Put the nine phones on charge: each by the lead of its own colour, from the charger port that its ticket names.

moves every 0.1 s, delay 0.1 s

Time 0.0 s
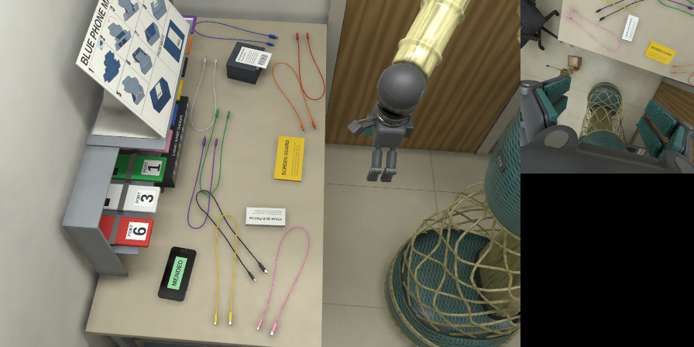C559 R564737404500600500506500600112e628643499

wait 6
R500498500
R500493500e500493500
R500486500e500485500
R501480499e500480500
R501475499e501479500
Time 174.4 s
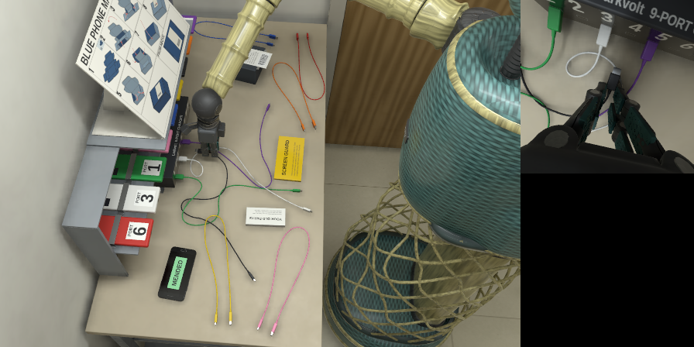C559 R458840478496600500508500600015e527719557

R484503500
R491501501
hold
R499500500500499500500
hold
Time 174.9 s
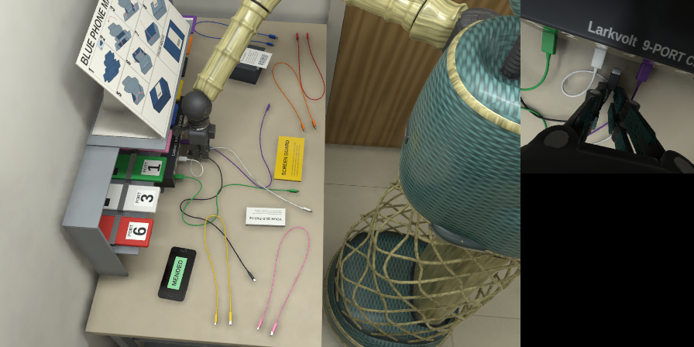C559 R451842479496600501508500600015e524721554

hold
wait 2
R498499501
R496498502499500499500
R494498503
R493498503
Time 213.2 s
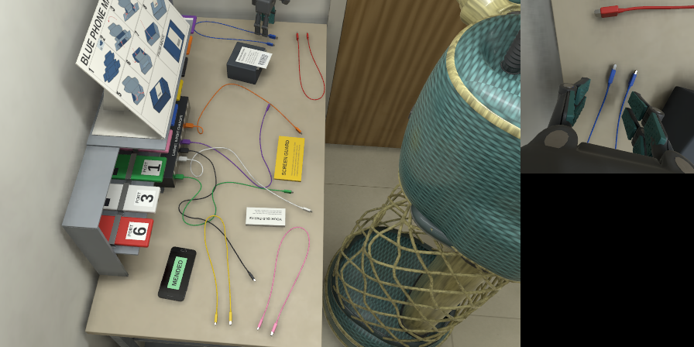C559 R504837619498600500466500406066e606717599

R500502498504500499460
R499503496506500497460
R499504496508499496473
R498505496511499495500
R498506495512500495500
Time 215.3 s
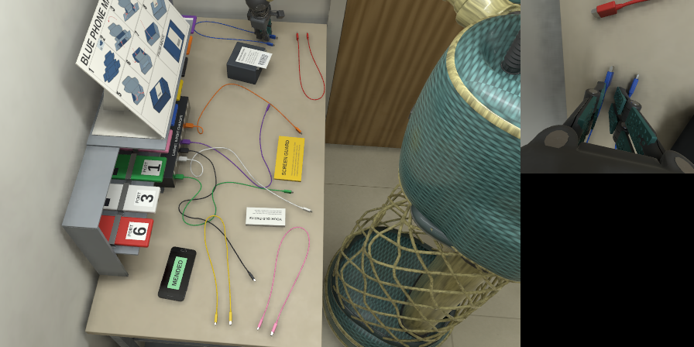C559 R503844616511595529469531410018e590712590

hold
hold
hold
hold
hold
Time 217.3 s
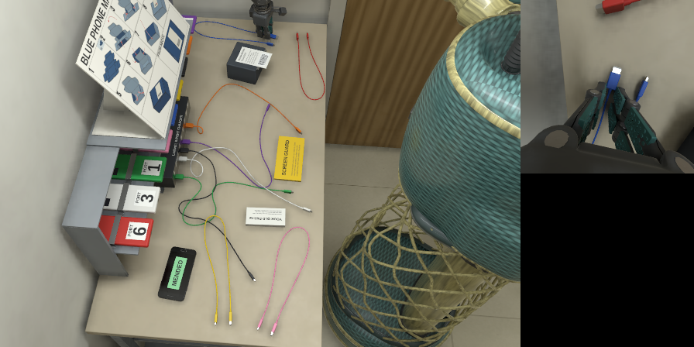C559 R504846619507598521467522408016e594716593

R501499503489500504500
R501500503488500505500
R501501502488500504500
R500501501492499502500
R500503500
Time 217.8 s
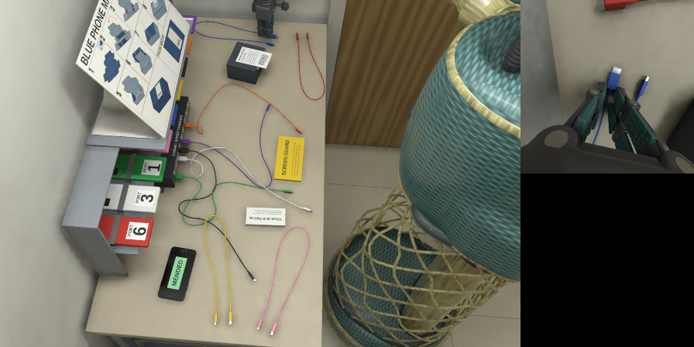C559 R505846621501600501466501406016e603722597

R500503499
R500504499500500500500
hold
R500504499500500500492
R500504499500500500492
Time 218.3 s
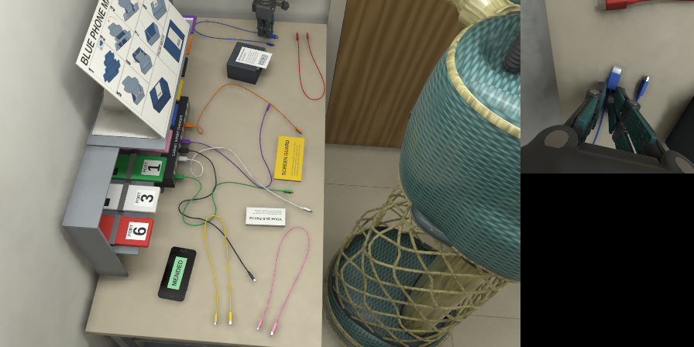C559 R505846621501600499467500406016e603723598

R500504499500500500492
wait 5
R500499499
R500495499
R501486497501497500500
R503478495501491500500
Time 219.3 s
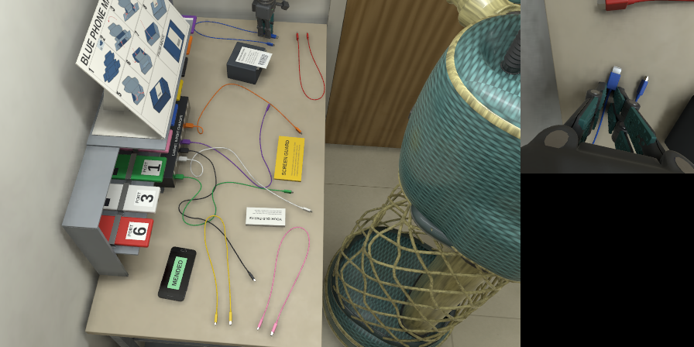C559 R505846621501600499467499406015e604723598

R507474491500484500500
R510475488500478500500
R512475485500472500500
R514476484500468499500
R515477483500467499500
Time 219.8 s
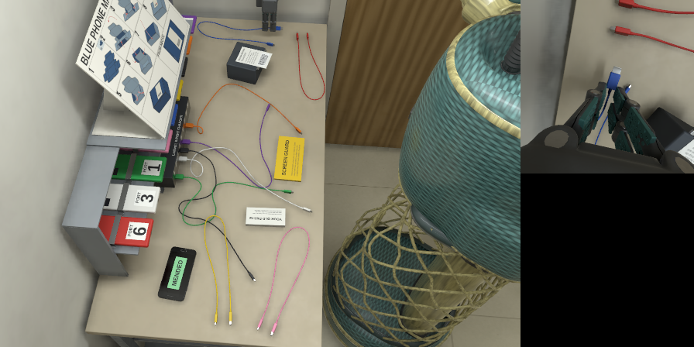C559 R509833616500600501500501400015e612714601

R516477482500467499500
R517477483500467499500
R518477484499467500500
R519477484499466500500
R520478484500466499500
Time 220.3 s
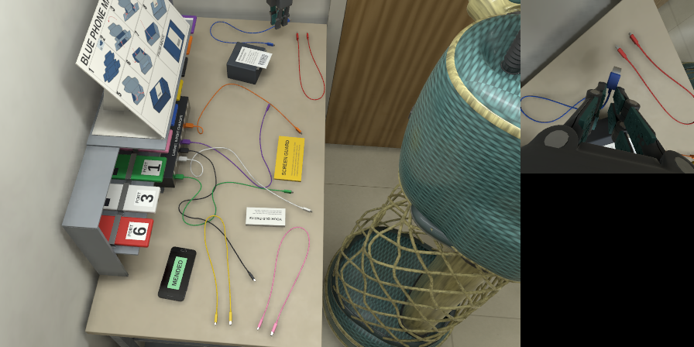C559 R518820607500600501560501420015e625706604

R519480484500467499500
R518484483500467499500
R516489482500467500500
R515494481500467500500
R513498480500467499500
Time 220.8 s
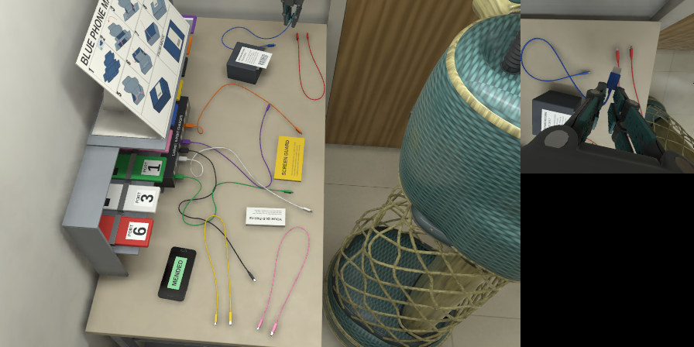C559 R528811598499600501596501471015e637702605

R511501479500466499500
R511502479500466500500
R511502480500467500500
R512502481500467500500
R511502482500467500500
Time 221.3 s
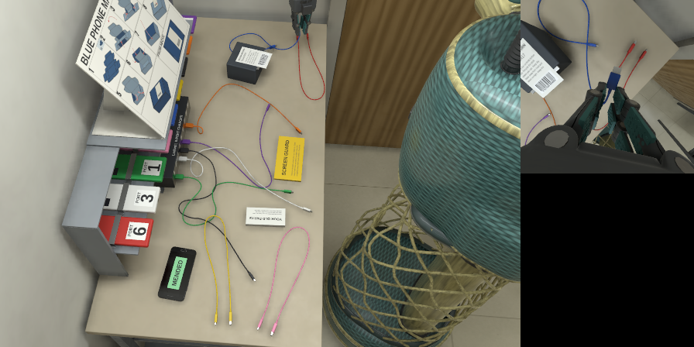C559 R535811587499600501594501534015e643701606

R509503481500468500500
R506506478500469500500
R502510471500472499500e491505500
R497514465500475499500
R492519457500478500500
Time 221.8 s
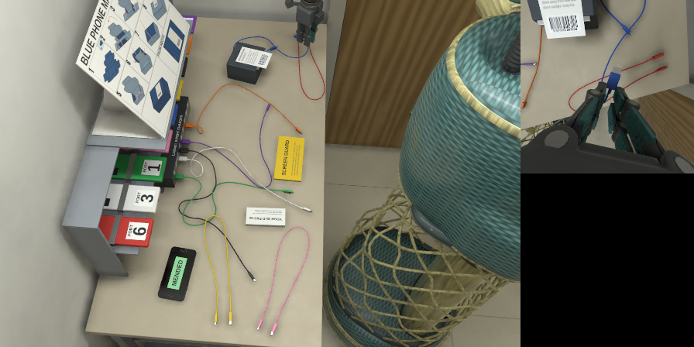C559 R539814575499600500559500581015e643703606

R489522452500480501500
R488524449500482500500
R486523449500483500500e456511492
R483521449500484501500e455512490
R479518450500486501500e453511487
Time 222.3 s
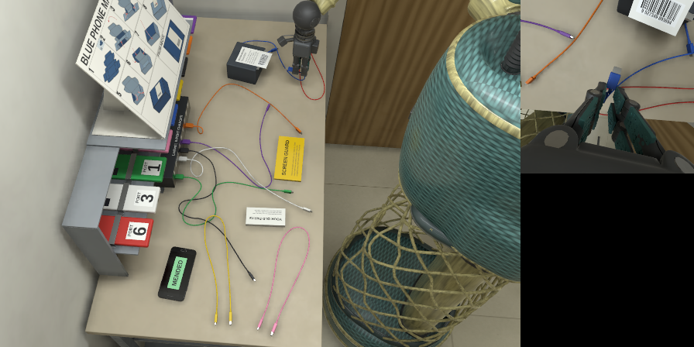C559 R534826550499600500524500597015e622706603

R474513450500491501500
R469509451500495500500
R463504452500497501500
R461502452e450509474
R461501452e452510472
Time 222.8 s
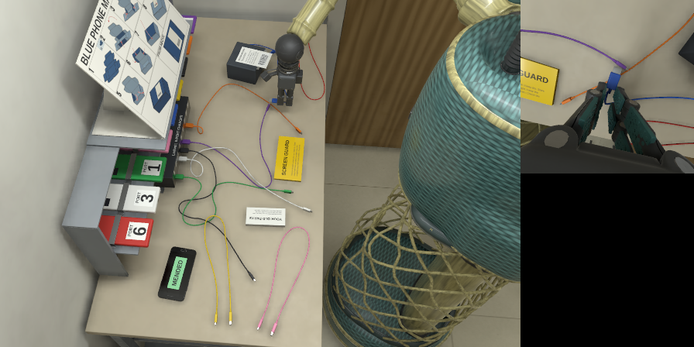C559 R518833523498600501508500600015e594711592

R461501452e454509470
R461501452e456510468
R461501453500500502500e459509467
R461501453
R461501453
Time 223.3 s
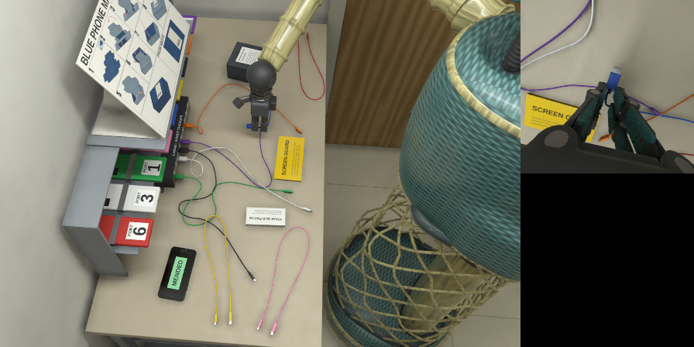C559 R497833497498600501508500600015e568716574

R460501452
R460501453
R460502457500500502500
R461504461
R461509471
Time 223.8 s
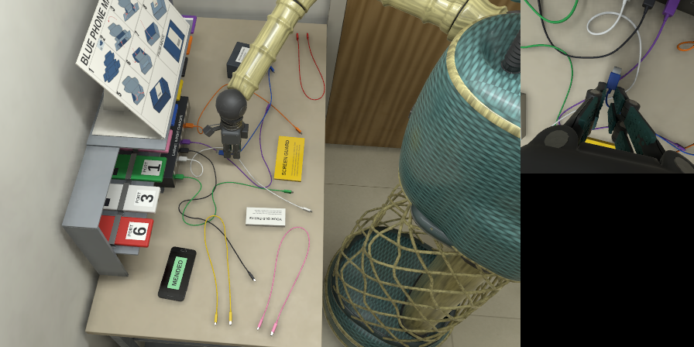C559 R475834471497600501508500600015e548722551

R461512481
R463513491
R467511498
R475508502
R482504503
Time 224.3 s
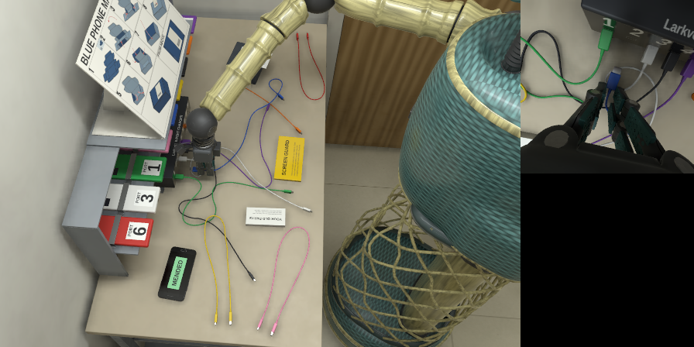C559 R455840461496600500508500600015e538731534

R490502503
R495501502
hold
hold
hold
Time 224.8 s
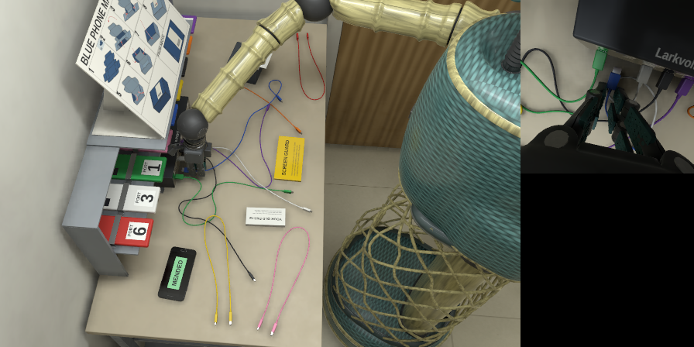C559 R449842461495600500508500600015e537734531

hold
hold
hold
hold
hold
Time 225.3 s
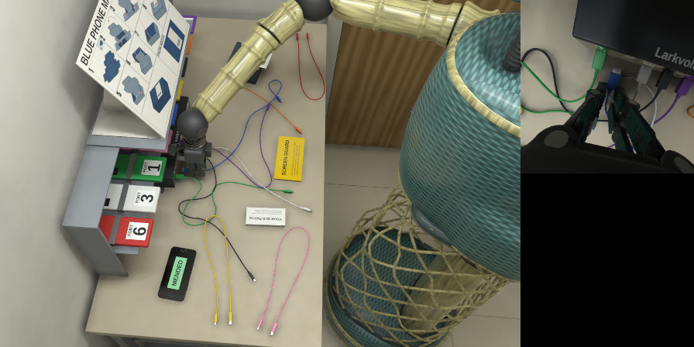C559 R449842462495600500508500600015e537734531

R501500501
hold
hold
hold
R498499501
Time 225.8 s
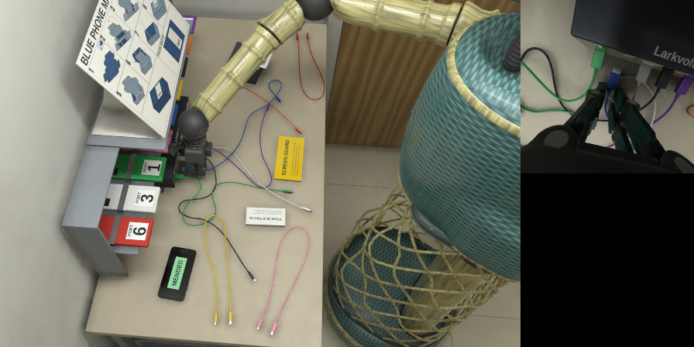C559 R450842462495600500508500600015e537734531

R497498502500500499500
R495498503
R494499503500500499500
R495499502
R496499501
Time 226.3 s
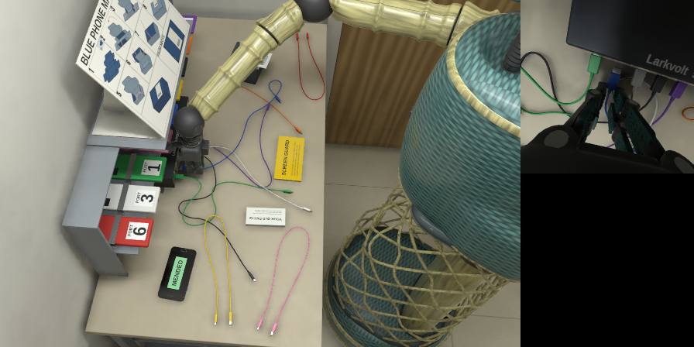C559 R447841463497600500508500600015e536734530

hold
hold
hold
hold
hold
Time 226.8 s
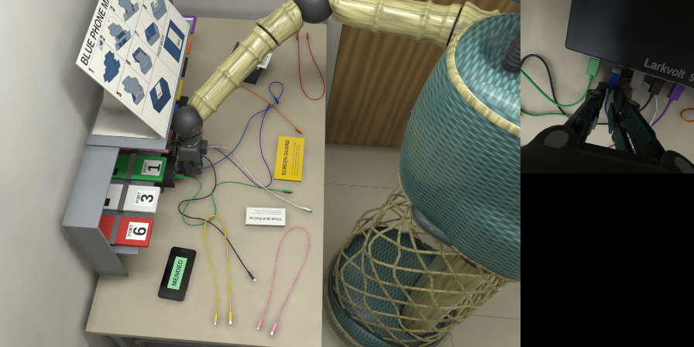C559 R447841463497600500508500600015e536735530

R500500501
hold
hold
hold
hold
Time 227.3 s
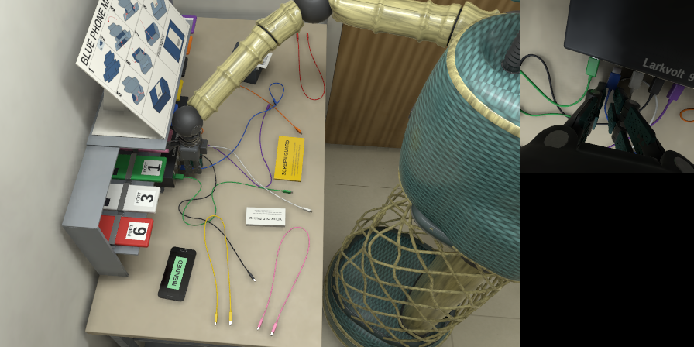C559 R446841463497600500508500600015e536735530

hold
R499500500
R497500500
R495500500
R495500500
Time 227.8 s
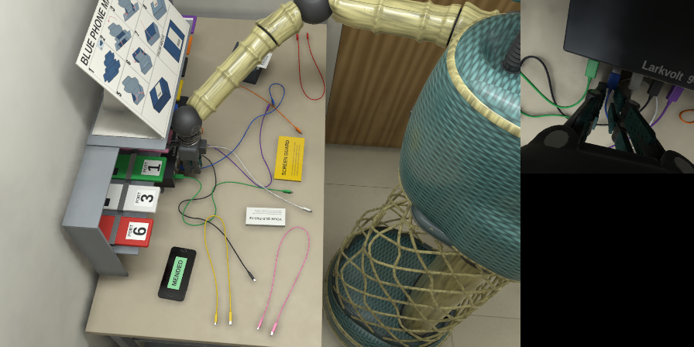C559 R446841463497600500508500600015e536735529

R494500501
R496500501500501502500
R496500501500501504500
R496500502500500505500
R495499502501500504500
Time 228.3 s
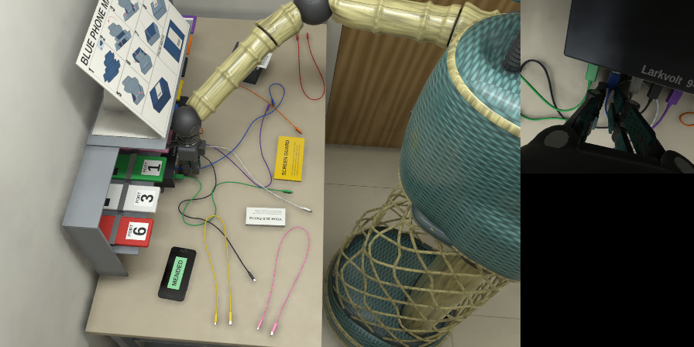C559 R445841463495600500508500600015e536735529

R494498502501500505500
hold
R495498501
hold
R494498501
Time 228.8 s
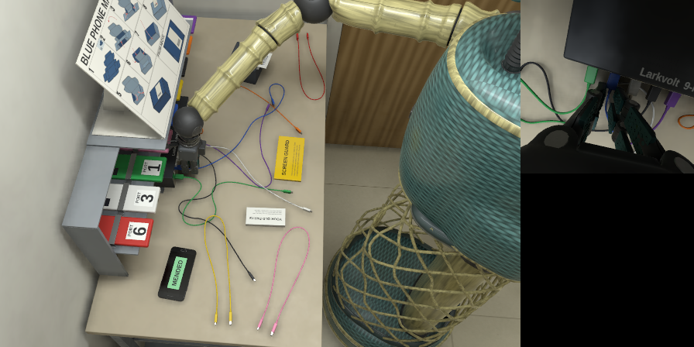C559 R444841464492600501508500600015e536735529

hold
R493498501
hold
hold
hold
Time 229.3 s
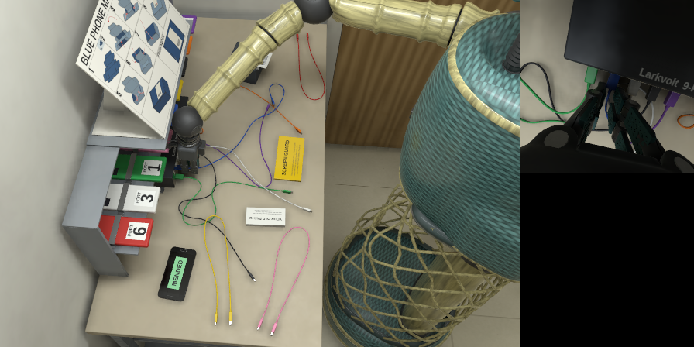C559 R444841464492600501508500600015e536735529

hold
R500500500500500501500
R501499501500500503500
R502499501
hold
hold
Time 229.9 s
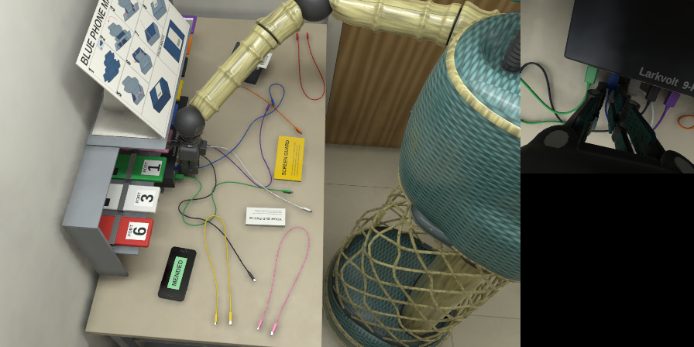C559 R444841464490599500508500600015e537734531

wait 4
R501499500500500500500
hold
hold
hold
R500500500
hold
hold
hold
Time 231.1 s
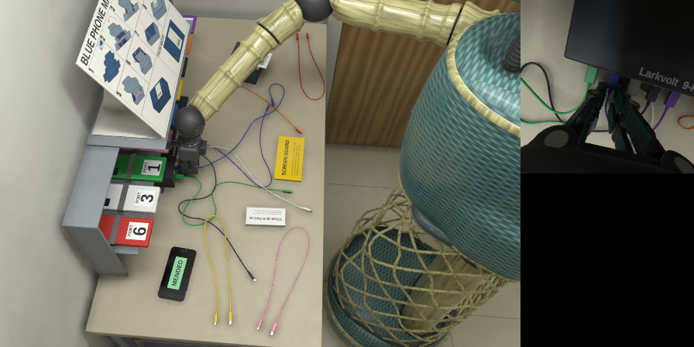C559 R444841464490599500508501600015e537734530

R500500500500500500510
R500500500500500500508
hold
hold
R501499500
R502498500
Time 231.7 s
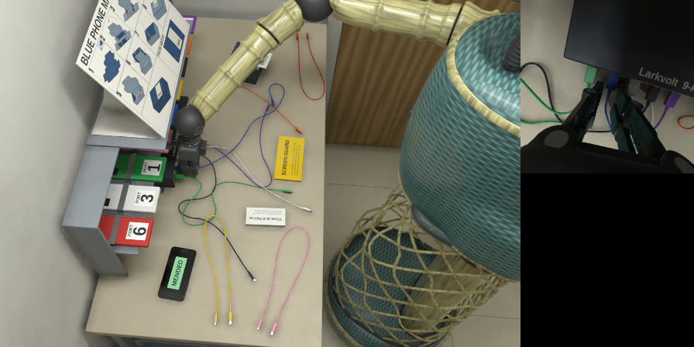C559 R444841464490599500508501600023e537734530

R504497500500501500500
R508496500
R513494499
R521490498
R527487498
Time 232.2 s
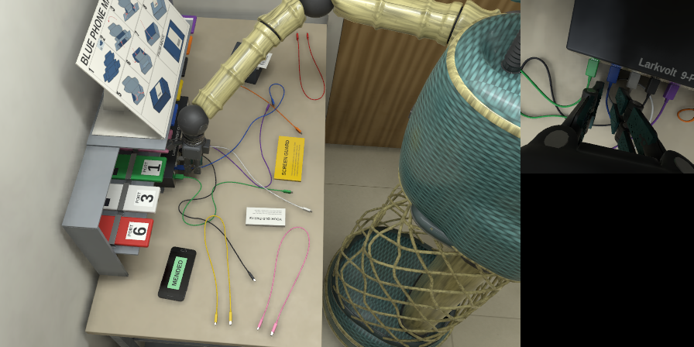C559 R447839464490599500508501600023e538732533

R529486498
R529488497
R522491497
R514495498
hold
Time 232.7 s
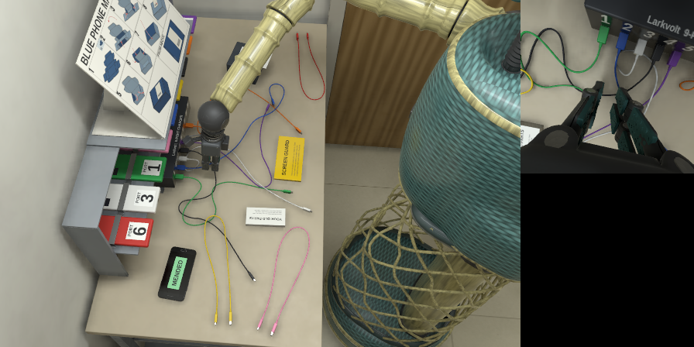C559 R462833462489599500508501600023e542723541

R501499500
hold
hold
B500500501
B500500508
B500500521
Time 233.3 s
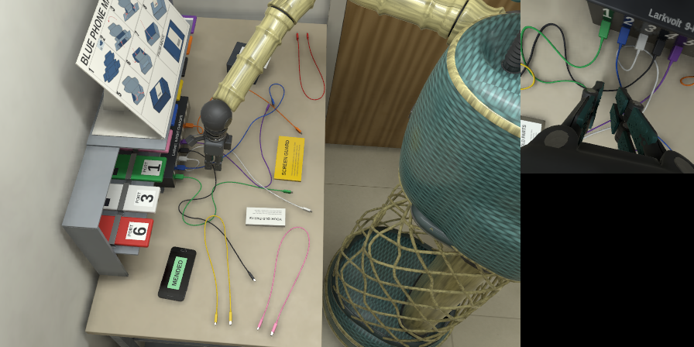C559 R463833462490599500508501600023e542722542

R500500498 B500500535
B500500548
R500500497 B500500558
R500500498 B500500566
B500500571
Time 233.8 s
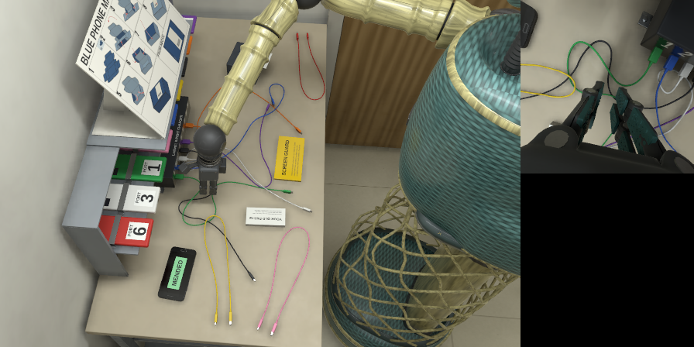C559 R459833436490599499494501600023e526722527

R500500499 B500500574
B500500573
B500500569
B500500563
R500499501 B500500554
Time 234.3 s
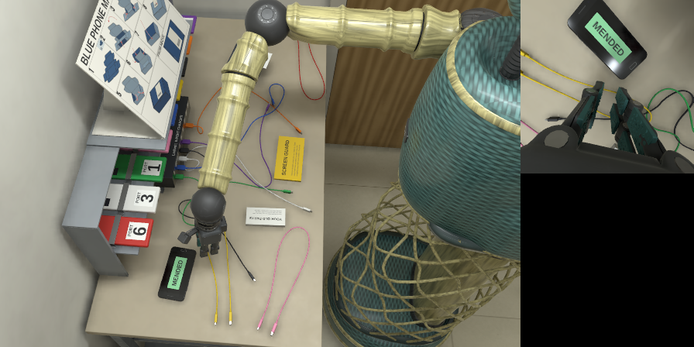C559 R462833387491599496467500594023e502722492

B500500543
B500500530
R500500502 B500500517
R499500503
hold
